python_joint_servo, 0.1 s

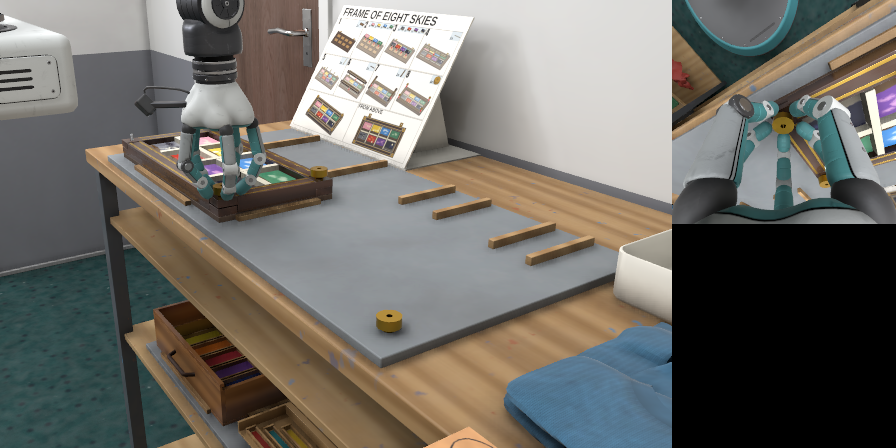R joints -7 27 140 0 13 1, 382 39 62, 0 0 -100, 99 11 0, 33, tips 0 -24 147, 23 -7 146, 14 20 146, -15 20 146, -23 -7 146. Torso joints 776. Base. Camera -13 -855 369, 51 78 -36, 83 -55 0
arm.servo_j([-0.117, 0.470, 2.448, -0.001, 0.220, 0.012])
arm.gripper.move(0.033)
arm.move_thumb(0.000, -0.024, 0.147)
arm.move_index(0.023, -0.007, 0.146)
arm.move_middle(0.014, 0.020, 0.146)
arm.move_ring(-0.015, 0.020, 0.146)
arm.move_little(-0.023, -0.007, 0.146)
torso.move(0.776)
base.move(0.000, 0.000, 0.000)

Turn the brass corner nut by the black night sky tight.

arm.servo_j([-0.116, 0.469, 2.450, 0.000, 0.221, -0.444])
arm.move_ring(-0.015, 0.019, 0.147)
arm.move_little(-0.023, -0.007, 0.147)
